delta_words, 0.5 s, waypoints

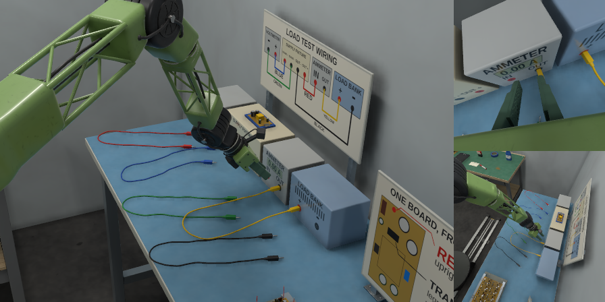R 128 935 1491, 64 74 20, 30 0 -95, 30. Base. Camera 1015, 1 50 87, 100 -2 0

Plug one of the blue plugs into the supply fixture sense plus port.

R left 1 away 1 tipaway 0 B559591511
